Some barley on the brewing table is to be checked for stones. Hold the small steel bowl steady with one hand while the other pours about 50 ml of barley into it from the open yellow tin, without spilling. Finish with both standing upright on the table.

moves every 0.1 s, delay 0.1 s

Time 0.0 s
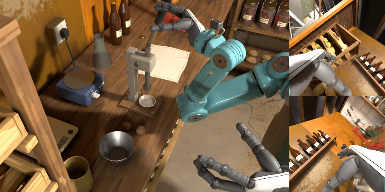C545 R510597425402492516516495599096t515488623i521606624m504606625e542673409 L536607325436485575576502565096t515512623i521394624m504394625e592672262

hold
R496502496500499502500e504507495 L499502501499500501500t500494501i500506501m500506500
R489505490500497506500e511518488 L496506503497501501500t500489501i500511501m500512500
R481510484500495510500e518527490 L494510505495502502500t500489501i500512501m500512500
R475514481499494513500e522529499 L492512507494502503500t500487500i500512500m500512500
R472518481498491514500 L491514508493502504500t500488500i500511500m500512500
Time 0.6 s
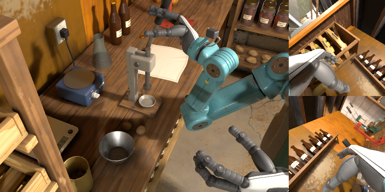C545 R504600420402483511512497599096t515488623i521606624m504606625e546679406 L535610327437487577577507564080t515501624i521406626m504405625e594673261

R471522482498489515500 L490516510492503504500t500488500i500511500m500512500
R473526483497487514500 L488518510491503505500t500487500i500511500m500512500
R476528485496486514500 L487519510490503505500t500489500i500511500m500512500
R480529487496485513500 L487520510490503505500t500498500i500502500m500501500
R484529489496485512500 L488520511489504505500t501488498i500509499m500504499
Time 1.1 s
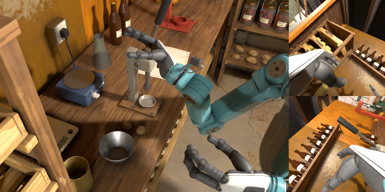C545 R491611411409459493491503600096t515488623i521606624m504606625e559693412 L529619332442495581578523558044t515483624i521423626m504424625e597676259

R487529490496485512500 L488520511489504505500t500498500i500503500m500503500e504499494
R490529491496484512500 L488519510490504505500t500497500e502497495
R493530492497484511500 L487518510490503505500t500493499i500506499m500504500e501497496
R496530493498483510500 L488518510489503505500t501481496i500513497m500506498
R498530494499482508500 L488518510489503505500t500501500i500499500m500501500
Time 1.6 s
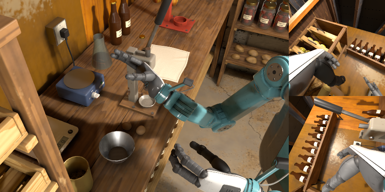C545 R486626405425440472463503593096t515488623i521606624m504606625e574702421 L523629338447505585579540547032t516476624i521430625m504427625e599676257

R499530495500481507500 L488518509490504504500m500498500
R500530496501481505500 L488517509490504504500m500497501
R501530497502481503500 L489516509489503504500
R501526496505481501500 L489515509489503504500
R501522494507482501500 L490515509489504504500
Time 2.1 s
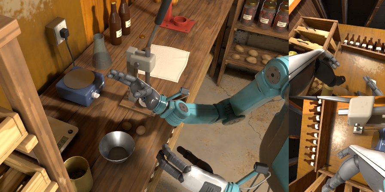C545 R486641402444435449435497576096t515488623i521606624m504606625e586704431 L517638343451517586577554533036t515479624i521427625m504427625e598674256

R501517490510484501500 L490515508489504504500
R502512485513486501500 L490514507489503504500
R502509481515488501500 L491513508489503504500
R502508478516490502500 L491513508489504504500
R502509477517492503500 L492513507489504503500
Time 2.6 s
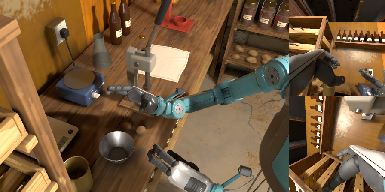C545 R488649394461448424418482554096t515488623i521606624m504606625e586695449 L512646348455531584574565516037t515479624i521427625m504427625e595669256

R502510477518494503500 L492512506489503503500
R502511478519495504500 L493511507489503503500
R501511478519497505500 L493511507489503503500
R498510480519499505500 L493511507489503503500
R496510481519500505500 L494510506488503503500
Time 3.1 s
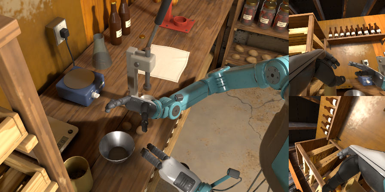C545 R489655381471474408416461538096t515488623i521606624m504606625e579686457 L508653351458544579571571498037t515479624i521427625m504427625e590662256

R493508482519501506500 L495509506488503503500
R490506482519502507500 L495509506488503503500
R484502482518504506500 L495509506489504502500
R478497481518505505500 L495508506489503502500
R471494482517506500500 L495508507489503502500
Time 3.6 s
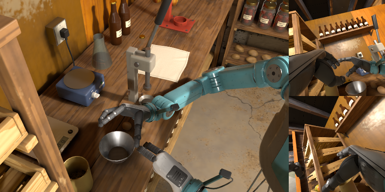C545 R483659371468502405422442525096t515488623i521606624m504606625e573684455 L506658354460557571566572479037t515479624i521427625m504427625e586652258

R466494484514505493500 L496508507488503502500
R467499490510505486500 L496508506488503502500
R473505496507504483500 L497507506489503502500
R480511502504504481500 L497507505489503502500
R484514505503505481500 L497506505489503502500
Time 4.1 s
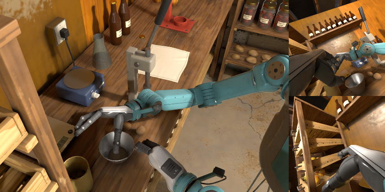C545 R467660366465527410414453519096t515488623i521606624m504606625e563688438 L504663357460569561561569462037t515479624i521427625m504427625e582641261

R486516507502506481500 L497506505490503502500
R488516509501506481500 L498505505491503501500
R490514510501507483500 L498505505492502501500
R491513510501507485500 L499504505493502501500
R493512509501506487500 L499504503494502501500
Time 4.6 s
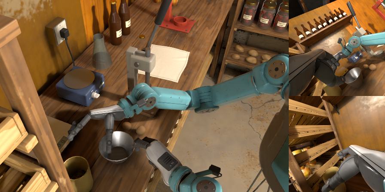C545 R461668370467540414406482528096t515488623i521606624m504606625e559688432 L502666359461577550557563448037t515479624i521427625m504427625e579631267

R495511509501506489500 L498503503494502501500
R496508508501506491500 L498504502494501501500
R497506507500505492500 L499502503495501501500
R498504505500503495500 L500502502
hold
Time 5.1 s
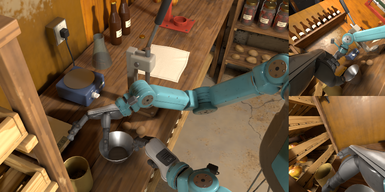C545 R459673375467546418407499537096t515488623i521606624m504606625e557687430 L502668360461581544554559440037t515479624i521427625m504427625e578625271

R499501500
hold
hold
R496510492
R492521484
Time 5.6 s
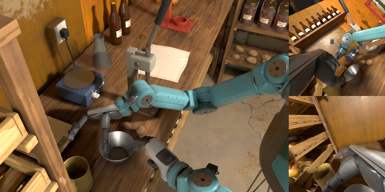C545 R458674375467547418407499537096t515488623i521606624m504606625e557687430 L502668360461581544554559440037t515479624i521427625m504427625e578625271

R488529477
R487531475
R488527475
R490522477
R492516481
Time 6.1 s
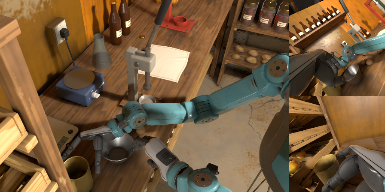C545 R452688363467547418407500537096t515488623i521606624m504606625e556689420 L502668360461581544554559440037t515479624i521427625m504427625e578625271

R495513485
R497507492
R499502497
hold
hold
Rt500505501i500495501m500495500
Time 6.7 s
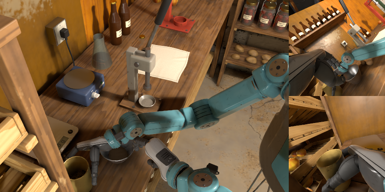C545 R450692358467547418407499537096t515488623i521606624m504606625e555689415 L502668360461581544554559440037t515479624i521427625m504427625e578625271

R500500500
Ri500495501m500495500
Rt500506500i500494500m500495500
Rt500506500m500495500
Rt500506500i500496500m500495500
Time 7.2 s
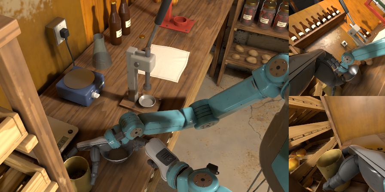C545 R450692358467547418407499537088t515495624i521597626m504599625e555689415 L502668360461581544554559440037t515479624i521427625m504427625e578625271

Rt500506500i500496500m500495500
Rt500506500i500495500m500495500
Rt500501500m500495500
Ri500501500m500495500
Ri500501500m500495500
Rt500508501i500496501m500499500
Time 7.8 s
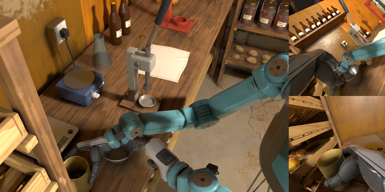C545 R450692358467547418407499537077t515500624i521593625m504591625e555689415 L502668360461581544554559440037t515479624i521427625m504427625e578625271

Rt501522500i500487500m500495500
Rt501534497i500479499m500491499
Rt502536496i499477499m500488499
Ri499477499m500487499
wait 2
R500487500502500500500
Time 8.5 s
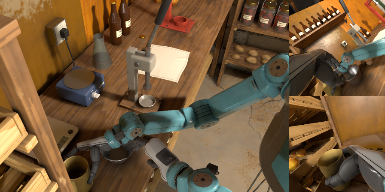C545 R450692358467547418407499537072t515504625i521590625m504591625e555689415 L502668360461581544554559440037t515479624i521427625m504427625e578625271

R500473500504499500500
R501460502507498501500e486485507
R503458506510497502500
R507466514513497503500
R511479520516496503500
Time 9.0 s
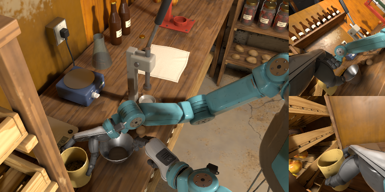C545 R451679359468554422406495535072t515504625i521590625m504591625e550684417 L502668360461581544554559440037t515479624i521427625m504427625e578625271

R513488524518495503500
R512491525518495503500
R512492524517495503500
R513491524517495503500
R513491524518495503500
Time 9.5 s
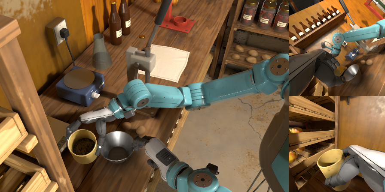C545 R457672371470574439405481524072t515504625i521590625m504591625e549679428 L502668360461581544554559440037t515479624i521427625m504427625e578625271

R512491524518495503500 L500501501
R512492523518495503500 L497506503
R513493523517495503500 L493513507
R511497522517495503500 L488520512
R510503520518496503500 L485525514
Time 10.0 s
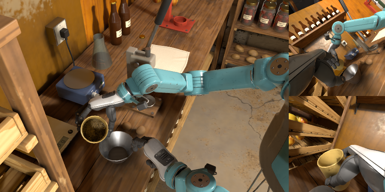C545 R464668384470588463405470508072t515504625i521590625m504591625e550673440 L500671362461581544554559440037t515479624i521427625m504427625e577628273

R509508517518496502500 L484528516
R508510516518495503500 L484530516
R507511516518495503500 L485528516
R507512515517495503500 L486525514
R507511514516496502500 L488521512
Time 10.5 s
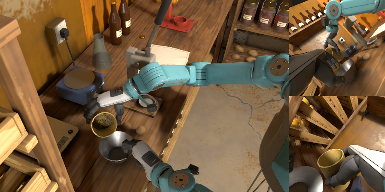C545 R468673395467594490407466489072t515504625i521590625m504591625e553670448 L492685370461581544554559440037t515479624i521427625m504427625e574641286

R507510513515496502500 L491518510
R506509512513497502500 L493515508
R505508510511497502500 L494511506
Rt501535495 L496506503
R501501502 L499502501
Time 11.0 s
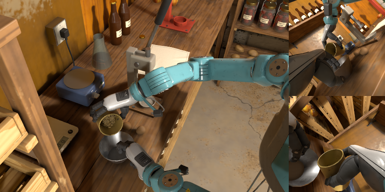C545 R471678402463592511409467475072t516504625i521590625m504591625e556668454 L488694375461581544554559440037t515479624i521427625m504427625e575650299

R501499500501500500500
hold
hold
hold
hold
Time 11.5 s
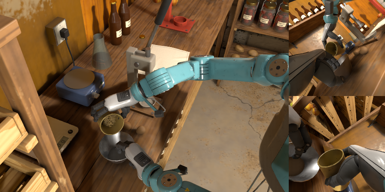C545 R472678403463592513409467474072t516504624i521590625m504591625e556668455 L487695375461581544554559440037t515479624i521427625m504427625e575651300

hold
hold
Lt500495500i500504500m500504500
Li500505500
Li500505500m500505500
Lt500496500i500505500m500505500
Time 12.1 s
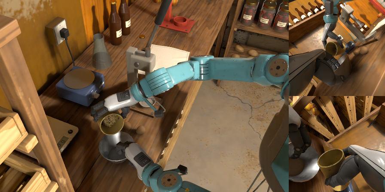C545 R472678402463592513409467474072t516504624i521590625m504591625e556668455 L487694375461581544554559440029t516475624i521431625m504430625e575651300

Li500505500m500505500
Rt500535496m501487499 Lt500497500i500505500m500505500
R500500500 Lt499497500i500505500m500505500
Lt499497500i500505500m500505500
Lt500496500i500505500m500505500
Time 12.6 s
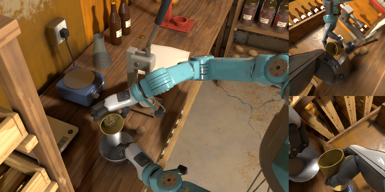C545 R472678402463592513409467474072t515504625i521590626m504591625e556668455 L487694375461581544554559440018t515471624i521438625m504438625e575651300

Lt500496500i500505500m500505500
Lt500496500i500505500m500505500
Lt500496500i500506500m500505500
Lt500496500i500506500m500505500
Lt500496500i500505500m500505500
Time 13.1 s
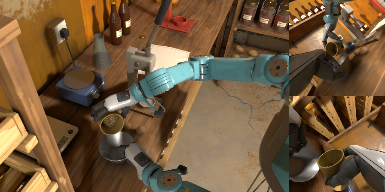C545 R472678402463592513409467474072t515504625i521590626m504591625e556668455 L487694375461581544554559440005t515466624i521446626m504445625e575651300

Lt500496500
Lt500497499i500503498m500501499
Lt501493497i499506497m500501498
Lt501490497i499507497m500502498
Lt501490497
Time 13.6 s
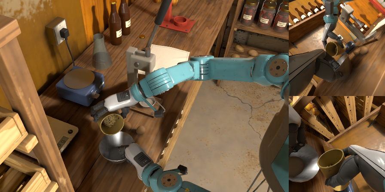C545 R472678402463592513409467474072t515504625i521590626m504591625e556668455 L487695375461581544554559440001t515464624i521449625m504447625e575651300

Lm500503499
Lm500504498
Rt502535495 Li500507497
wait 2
R501499500500501500500
R501499499501503500500
R502499497507503503500
R503499495514501505500
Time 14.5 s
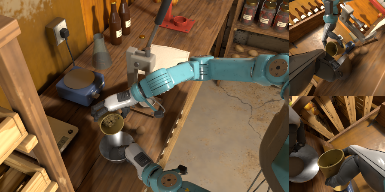C545 R472678402463592514409467475072t515504624i521590626m504591625e556668454 L487695375461581544554559440000t515463624i522449625m504447625e575651300

R503498493518500507500
R503498492518500508500
R504498491518500508500e493500490
R504496491518500507500
R504495491519500507500
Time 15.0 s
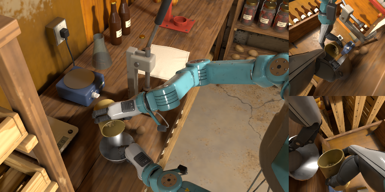C545 R473677400453579539412465466072t515504624i521590626m504591625e553669449 L487695375461581544554559440000t515463624i522449625m504447625e575651300

R504495491519500507500 L500500500
R504496490519500507500t503535496
R504497490518500507500t502537495i499476498m500486498
R503498493512500505500
hold
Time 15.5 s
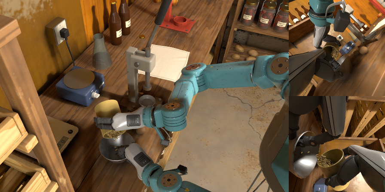C545 R475674396445556562417468455072t516504624i521590626m504591625e549670442 L487695375461581544554559440000t515463624i522449625m504447625e575651300

R499500503495500498500
R497502507487500495500
R496503510482500493500
R497503510481500492500
R497503510482500492500
